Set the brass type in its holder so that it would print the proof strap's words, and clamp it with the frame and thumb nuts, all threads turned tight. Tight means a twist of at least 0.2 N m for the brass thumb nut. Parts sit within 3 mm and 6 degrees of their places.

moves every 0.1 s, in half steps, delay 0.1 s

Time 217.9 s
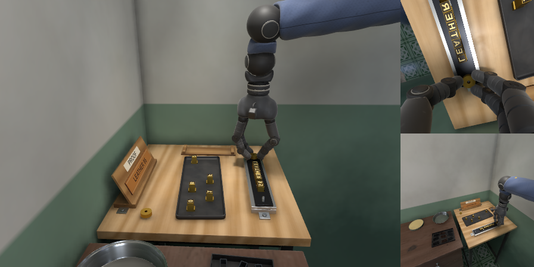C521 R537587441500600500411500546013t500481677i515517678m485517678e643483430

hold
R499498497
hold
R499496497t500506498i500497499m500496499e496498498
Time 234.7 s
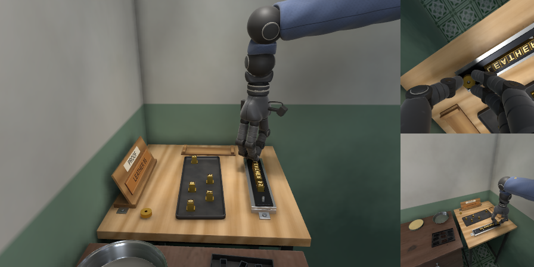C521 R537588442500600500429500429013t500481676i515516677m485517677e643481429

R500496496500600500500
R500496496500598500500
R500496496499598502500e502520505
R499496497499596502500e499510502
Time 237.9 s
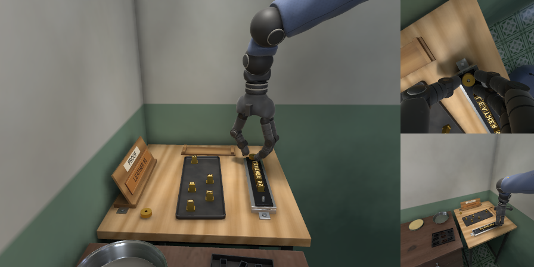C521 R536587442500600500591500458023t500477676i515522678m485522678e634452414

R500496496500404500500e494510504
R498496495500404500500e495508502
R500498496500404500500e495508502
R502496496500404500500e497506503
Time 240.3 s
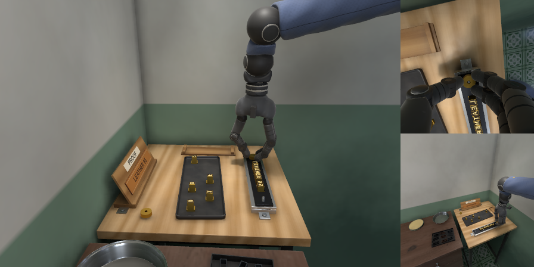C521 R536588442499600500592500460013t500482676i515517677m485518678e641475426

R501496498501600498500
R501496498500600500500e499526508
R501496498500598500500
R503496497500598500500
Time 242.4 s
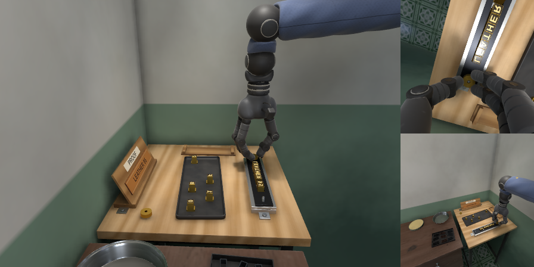C521 R537587441500600500402500479012t500482676i515516677m485518678e644488431

hold
Rt500503499i500498499m500496499
R501496498500500500500
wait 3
Rt500503499m500497499
Rt500501500i500499500m500499500
Rt500499500i500501500m500501500
Rt500498500i500502500m500502500
Rt500497500i500503500m500503500
Rt500496500i500504500m500504500
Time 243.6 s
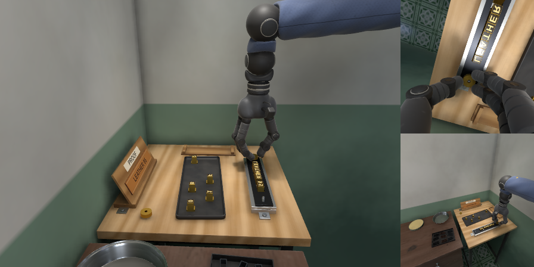C521 R537587442501600500402500479015t500481676i515517678m485520678e644488431

Ri500504500
Ri500504500
R500496496t500498500i500503500m500502500
R498482495502494501500t500498500e494484495
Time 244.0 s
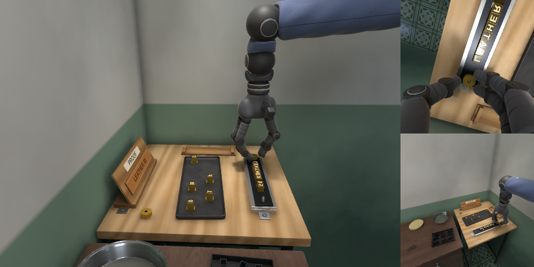C521 R537587442501600500402500479023t500477676i515522678m485523678e644488431

R495468491502486501500t500498500i500502500e492458488
R482470481502464501500e478450481
R467486470500438500500t500499500e463464479
R446496454500414500500e443478476
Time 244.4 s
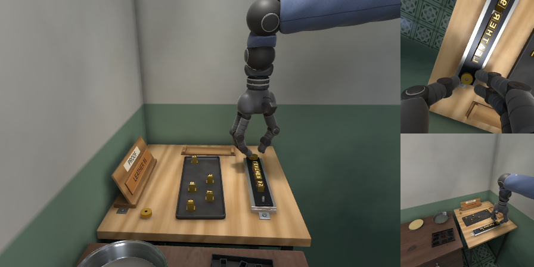C521 R534583439500600501408500460027t500475676i515524678m485524678e640478427

R430498442500398500500e427484472
R415496427500392500500e412482463
R405496418500390500500e400480453
R401496414502390501500e397478445
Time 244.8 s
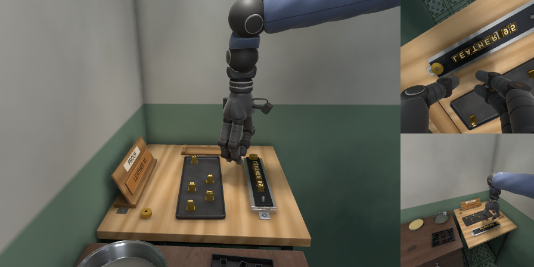C521 R521583428500600500451500413028t500474676i515524678m485525678e628474422

R399496413499388502500e398478439
R401496414500388500500e399480433
R400496416501390503500e397482427
R401496414501390503500e400482420
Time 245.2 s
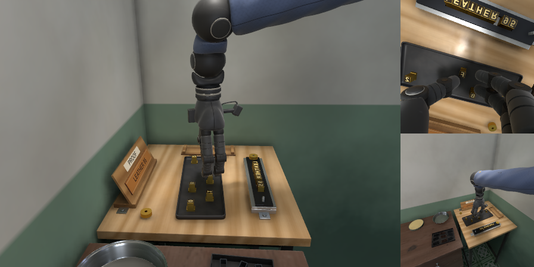C521 R500583411501600500530500405028t500474676i515524678m485525678e606469409

R402496415499390502500
R407496419499390502500
R415498427501390503500
R432498441501398503500
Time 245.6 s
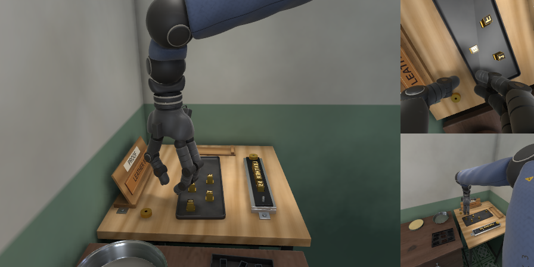C521 R478583393501600500590499457028t500474676i515524678m485525678e585464390

R450498456501412503500
R469504475501440503500
R488514488499468502500
R498518495500488500500e489526504
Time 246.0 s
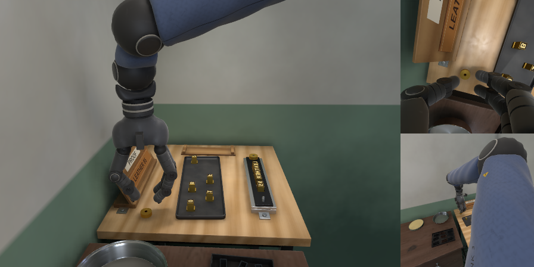C521 R467584383500600501598500519028t500474676i515524678m485525678e575462377

R499516497e491532509
R499510497
hold
hold
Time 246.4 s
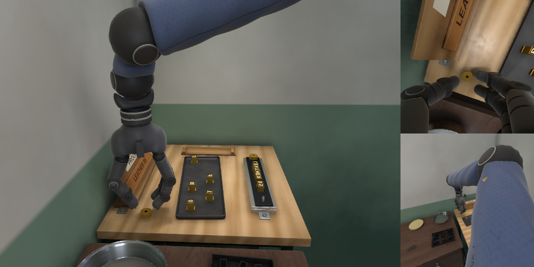C521 R466587383500600500597500524028t500474676i515524678m485525678e573465378

hold
hold
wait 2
R503498499
hold
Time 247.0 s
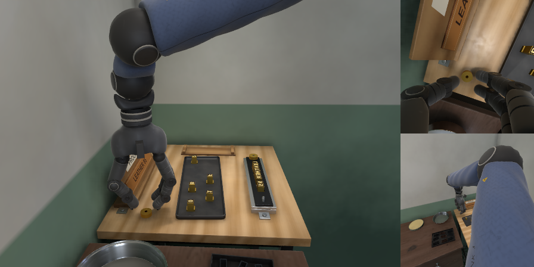C521 R466588383500600500597500524028t500474676i515524678m485525678e573465378

hold
hold
R497502497
R495510496499500502500e491530509
R495518496e492538514
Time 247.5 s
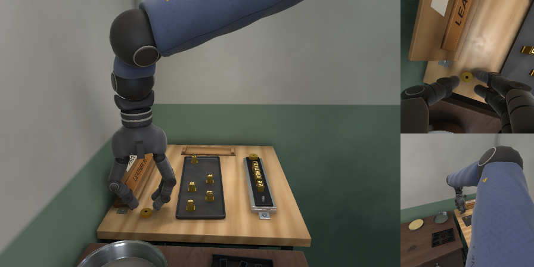C521 R466589383500600500597500524028t500474676i515524678m485525678e573467379

R499522497e491536511
R500520496e490536508
R500512496t500503501i500497501m500495500e491534509
R501504498t500504501i500496501m500494500
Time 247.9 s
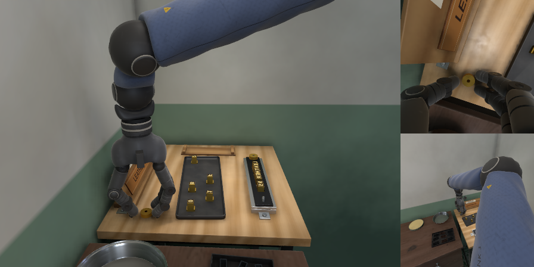C521 R465593383500600500597501524027t500475676i515524678m485524678e573473382

Rt500505500i500495500
Rt500506500i500494500m500494500
R500498496t500506500i500494500m500494500
Rt500500499i500494500m500499500
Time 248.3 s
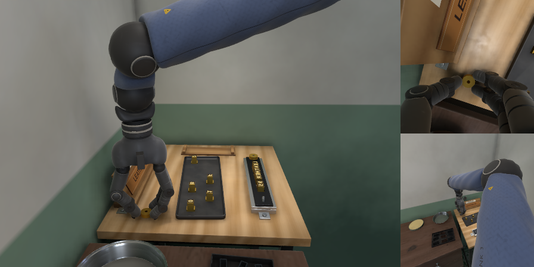C521 R465593383499600500597501524017t500479677i515519679m485519679e573473382

Rt500504498i500498498m500497498
Rt500507497i500497498m500495498
R501496498t500509497i500497498m500494498
R501484498t500507498m500495499
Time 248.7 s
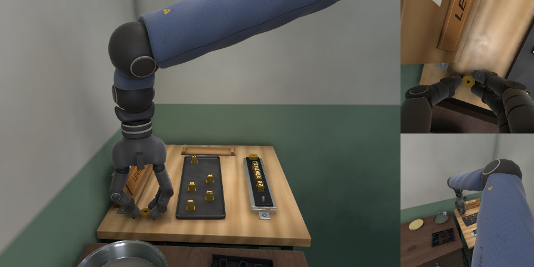C521 R465593383499600500597501524016t500480677i515518678m485518678e573473382

R501472498m500495498
R502456496
R503450497
R508454497500494500500
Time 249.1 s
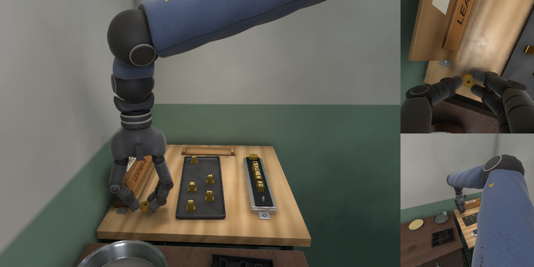C521 R465587383499600500597501524016t500480677i515518678m485518678e574470381

R521468498500486500500t500507497
R548484502501470498500e533486528
R577492504501456498500i500496498m500494498e556486551
R608496504500448500500i500495498e582476567
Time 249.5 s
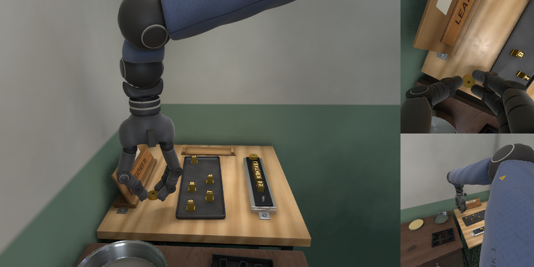C521 R472582383500600500592500539016t500480676i515518678m485518678e579465384

R627496504498446499500t500508497i500494498m500493498e597464568
R636496504498446499500
R633496501498446499500
R634498503501446498500
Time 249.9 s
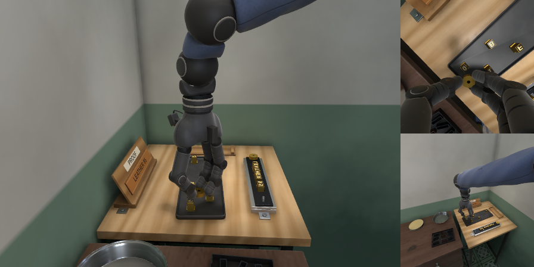C521 R499582385499600500570501572015t500480676i515518678m485518678e600457398

R632498504501446498500
R624498503499444497500e598506555
R607498502499448497500e591540565
R575502503499458497500e564538548
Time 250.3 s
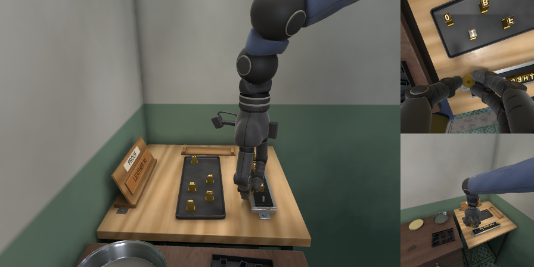C521 R529582386498600500531500595015t500480676i515518678m485518678e628454413

R545500503499470497500
R519498497
R506498496501496498500
hold
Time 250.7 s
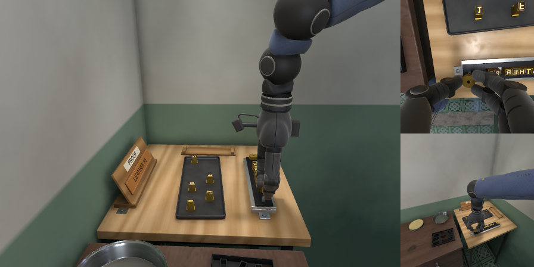C521 R535582387499600500518500598015t500480676i515518678m485518678e633456416

R501498498
hold
hold
hold
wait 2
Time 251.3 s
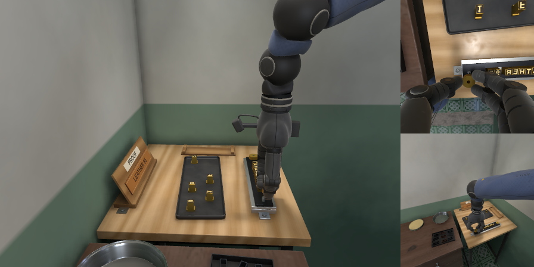C521 R535583387499600500518500598015t500480676i515518678m485518678e633456415

R500496496
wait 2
R499498497
hold
R498498499
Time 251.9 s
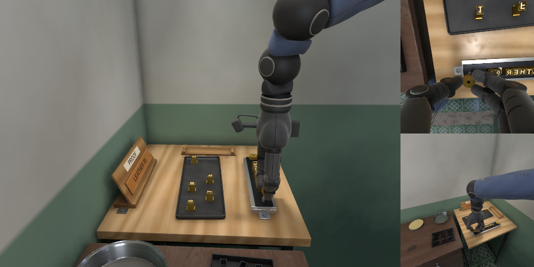C521 R534583387499600500518500598015t500480676i515518678m485518678e633456415

R496500500
R493502501
R492504503
R493504501
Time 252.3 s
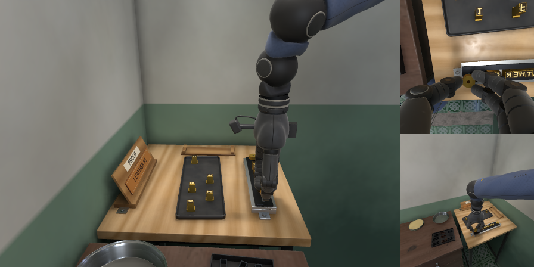C521 R533583387500600500518500598015t500480676i515518678m485518678e632456415

R496504500
R499504497
R502506496
R502508496
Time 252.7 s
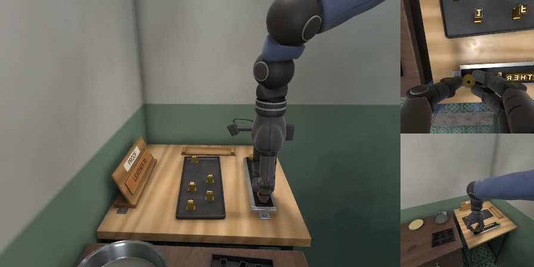C521 R532585388499600500518500598015t500480676i515518678m485518678e631457415

R501506498
R501506498
hold
hold
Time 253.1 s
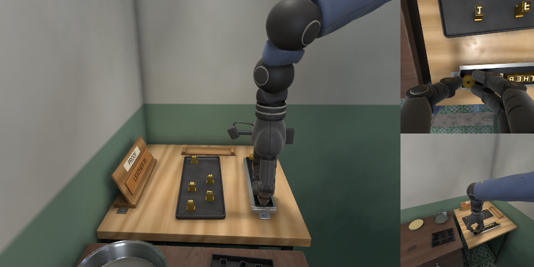C521 R533587388499600500518500598015t500480676i515518678m485518678e630458416

hold
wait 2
R499498497500524500500t500509497m500492497
R499498497500548500500
R499498497500562500500e499518508
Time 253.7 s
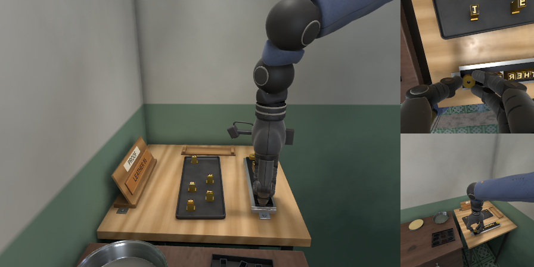C521 R532587388499600500530500596015t500481676i515518678m485518678e630459416

R499498497500568500500
R499498497500580500500
R498498499500592500500e499526513
R498498499500598500500
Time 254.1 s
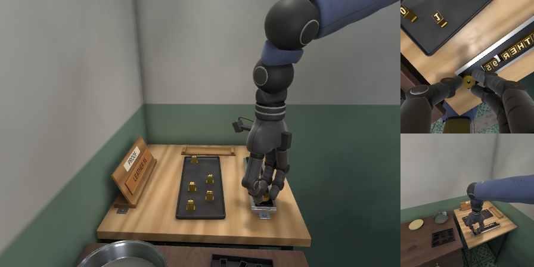C521 R532587388499600500575501566015t500481676i515518678m485518678e631463418

R500498500500600500500
R500498500498600499500e501528512
R500498500498598499500
R501498498500598500500
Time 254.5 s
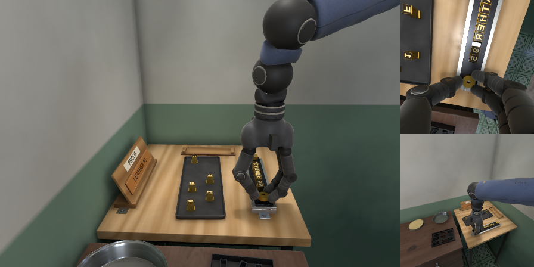C521 R532587388499600499599501489014t500481676i515518678m485518678e632469421

R501498498501600498500e499522508
R501498498501600498500
R501498498500598500500
R503498499500600500500e504524511
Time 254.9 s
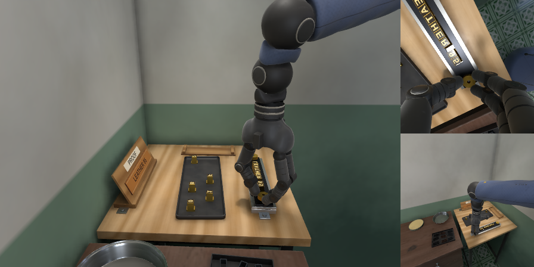C521 R532587389500600500573501432014t500481676i515518678m485517678e631472422

R503498499498600499500
R502498496498598499500e501520507
R502498496500598500500
R502496496500600500500
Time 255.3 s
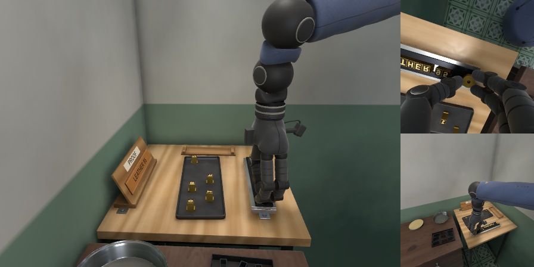C521 R533587389499600500500500400014t500481676i515518678m485517678e633477425

R502498496500598500500e501522507
R502498496498598499500
R502496495498596499500
R502498496500592500500e498498499
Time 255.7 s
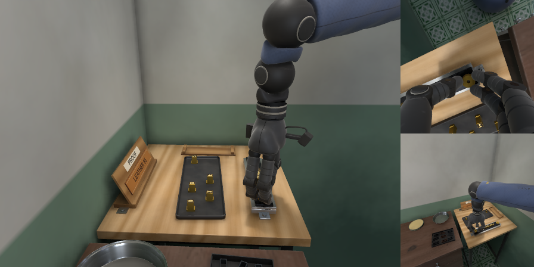C521 R533587389499600500433499425014t500481676i515517678m485516678e633481426

R500498496500594500500e497478492
R501496494500596500500
R500498496498596499500e500502500
R500498496498586499500e498474490
